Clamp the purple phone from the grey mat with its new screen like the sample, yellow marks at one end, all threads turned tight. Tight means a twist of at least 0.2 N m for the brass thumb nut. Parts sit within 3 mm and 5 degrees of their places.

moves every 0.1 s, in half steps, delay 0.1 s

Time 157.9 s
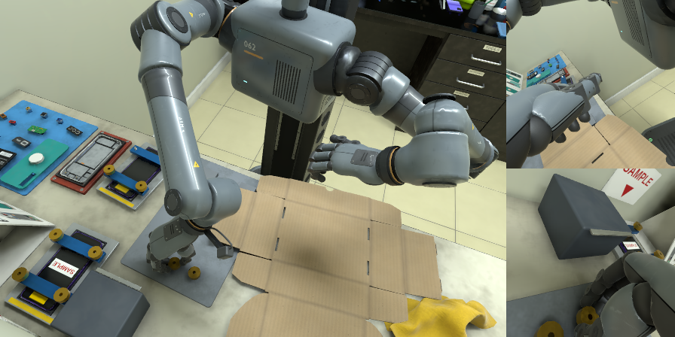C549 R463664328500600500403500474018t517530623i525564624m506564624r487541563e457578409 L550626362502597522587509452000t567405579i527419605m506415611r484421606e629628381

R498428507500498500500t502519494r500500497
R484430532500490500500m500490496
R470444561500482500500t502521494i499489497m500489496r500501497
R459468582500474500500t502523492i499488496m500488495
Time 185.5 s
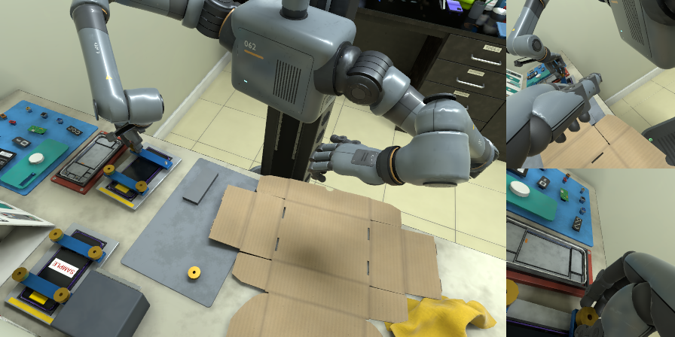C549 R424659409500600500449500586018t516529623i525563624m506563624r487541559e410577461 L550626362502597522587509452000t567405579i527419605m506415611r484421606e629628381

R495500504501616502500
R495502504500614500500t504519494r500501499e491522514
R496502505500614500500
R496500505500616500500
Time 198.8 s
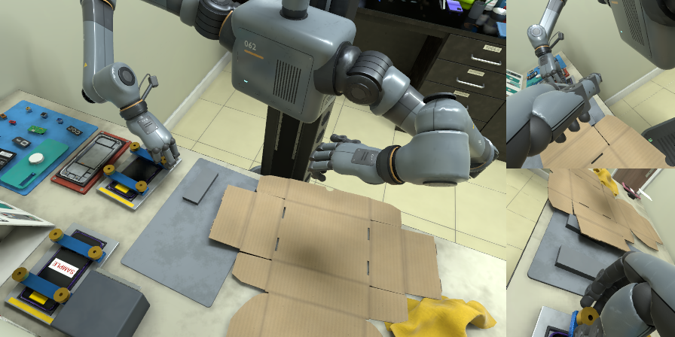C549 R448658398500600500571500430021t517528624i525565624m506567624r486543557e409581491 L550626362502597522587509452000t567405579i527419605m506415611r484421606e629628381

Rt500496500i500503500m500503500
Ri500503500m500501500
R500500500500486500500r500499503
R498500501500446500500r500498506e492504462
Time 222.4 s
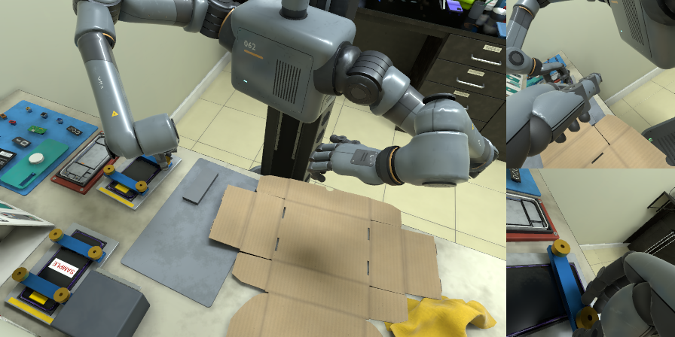C549 R447659397501600500459501591029t517524623i526569624m506570625r487540567e419575440 L550626362503597522587509452000t567405579i527419605m506415611r484421606e629628381

R502498499500388500500
R502498499500388500500e502464526
R503498500500388500500
R501500502500390500500
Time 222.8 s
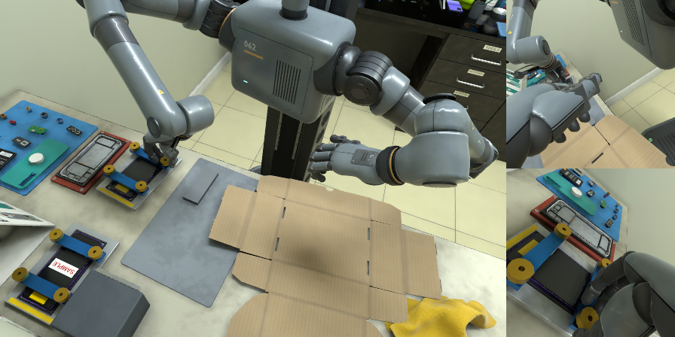C549 R447659396500600500408500538029t517524623i526569624m506570625r487540567e419570443 L550626362502597522587509452000t567405579i527419605m506415611r484421606e629628381

R501500502499390498500e479476580
R501500502499390498500
R502500503499390498500t500502500i500499500m500496499
R501500504499394498500t500504500i500496500m500494499e479510627
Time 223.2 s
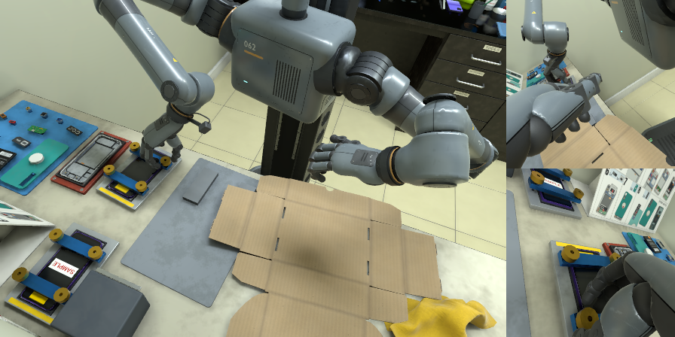C549 R448659396500600500415500447029t517524623i526569624m506570625r487540567e414566466 L550626362502597523587509452000t567405579i527419605m506415611r484421606e629628381

R500500503499398498500t500504500
R498498501499430498500t500504500i500496500m500495500
R500500500t500499500i500496500m500501500
R500502497502528499500t499500500i500498500m500499500
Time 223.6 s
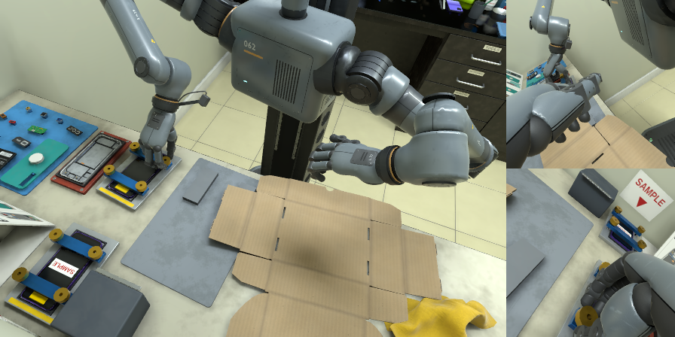C549 R448659397500600500461500408021t517528624i525566624m506565625r487540567e412568483 L550626362502597522587509452000t567405579i527419605m506415611r484421606e629628381

R500502497502580499500t500508498i500497499m500496498r500500499
R499502498500606500500t501516496i500494498m500491497r500500497
R499500498500614503500t502520494i499492498m500489496
R497500500500614503500t503519494i499492498r500500497
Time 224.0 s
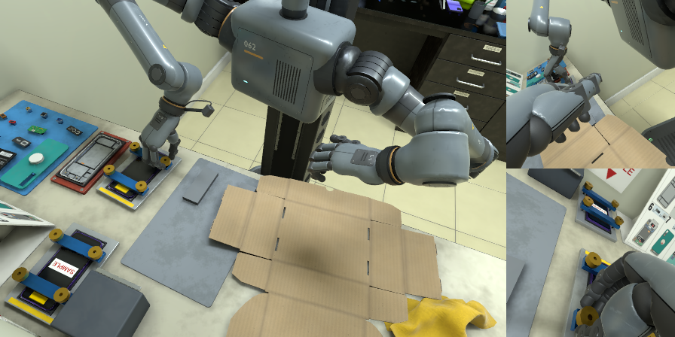C549 R448659397501600500417501444018t516529623i525563624m506564624r487540565e414567461 L550626362502597522587509452000t567405579i527419605m506415611r484421606e629628381

R496500498501614502500t503520494i499491498m500489496r500500497e527514398
R497500500501614502500r500500497
R497500500501612502500r500500497
R497500500503580500500i499492497r500500497
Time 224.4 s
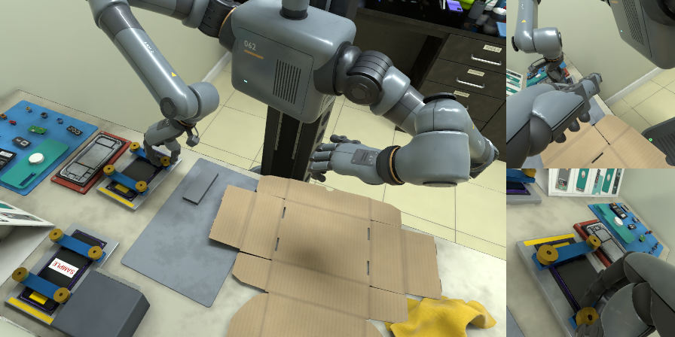C549 R448659396500600499401500515017t516529623i525563624m506564625r487540561e418570446 L550626362502597522587509452000t567405579i527419605m506415611r484421606e629628381

R497500500503534500500
hold
Rr500501498
hold
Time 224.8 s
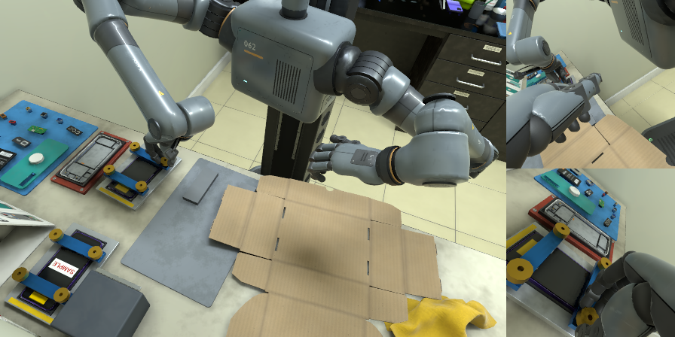C549 R447659396500600500413500549017t516529623i525563624m506564625r487540559e419573442 L550626362502597522587509452000t567405579i527419605m506415611r484421606e629628381

R498500501500518500500t504525491i499489496m500487494r500501499
R498500501500544500500r500502499
R498500501500558500500t504526490
R498500501500560500500m500487494e500514493
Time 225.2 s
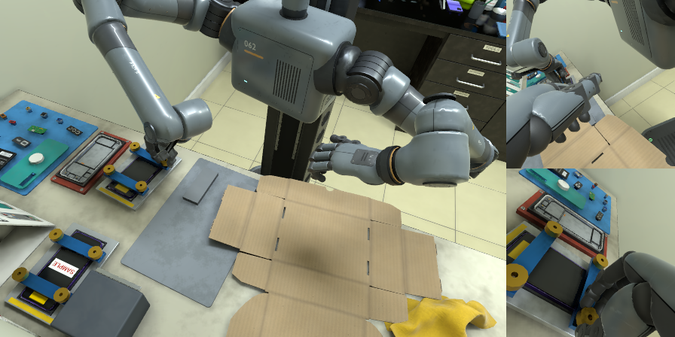C549 R447659396500600500422500562017t516530623i525562624m506563624r487542557e419575441 L550626362502597522587509452000t567405579i527419605m506415611r484421606e629628381

R497500502500562500500
R497500502500560500500
R497500502500542500500
R498500501500518500500t504524491
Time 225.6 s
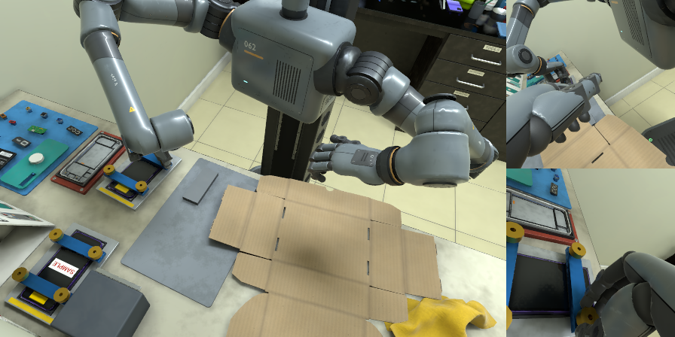C549 R447659396500600500457500590017t516530623i525563624m506564625r486543556e418578440 L550626362502597522587509452000t567405579i527419605m506415611r484421606e629628381

R498500501
hold
R498500501500500500500
R498500501500518500500
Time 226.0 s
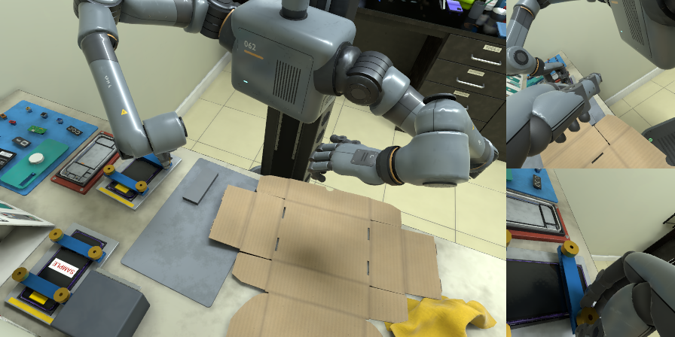C549 R447659397500600500465500594017t516530623i525562624m506563624r486543556e417579440 L550626362502597522587509452000t567405579i527419605m506415611r484421606e629628381

R498500501501544502500
R497500502501558502500
R497500502500562500500
R497500502500562500500
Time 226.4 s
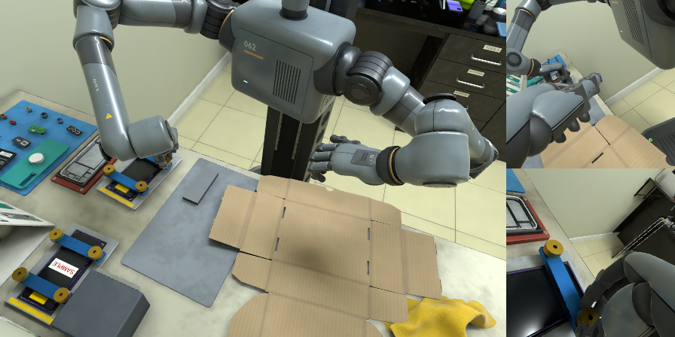C549 R447659397499600500497500600017t515530623i525562624m506564625r486543556e416581442 L550626362502597522587509452000t567405579i527419605m506415611r484421606e629628381

R498500504500560500500e486506525
R498500501500542500500t506524492i499490497
R498500501500518500500
hold
